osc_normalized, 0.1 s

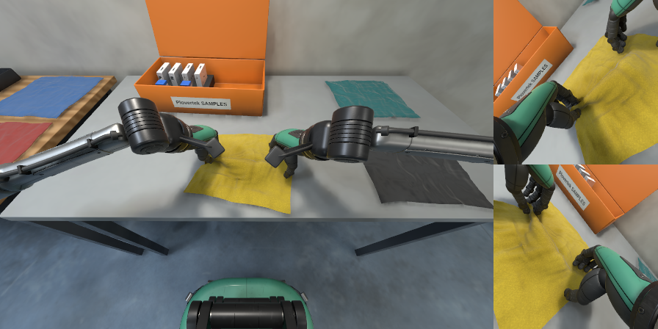R 461 -92 17, 2 1 -100, 94 34 2, 52, tips 15 13 124, 21 80 125, 4 80 125, -13 81 122, -28 83 109. L 477 99 14, 0 0 -100, -94 35 0, 0, tips 16 -47 121, 20 -58 125, 4 -54 124, -13 -52 122, -28 -53 109. Base. Head 0 38. Camera 196 0 369, 60 0 -80, 0 -100 0

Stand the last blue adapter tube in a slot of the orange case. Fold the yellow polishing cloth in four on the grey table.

[-0.006, 0.006, -0.014, 0.000, 0.000, 0.000, -0.09, 0.000, 0.000, 0.000, 0.000, 0.000, 0.000, 0.000, 0.000, 0.000, 0.000, 0.000, 0.000, 0.000, 0.000, 0.000, 0.000, 0.000, 0.000, 0.000, 0.000, 0.000, 1.00, 0.000, 0.000, 0.000, 0.000, 0.000, 0.000, 0.000, 0.000, 0.000, 0.000, 0.000, 0.000, 0.000, 0.000, 0.000, 0.000, 0.000, 0.000, 0.000, 0.000]
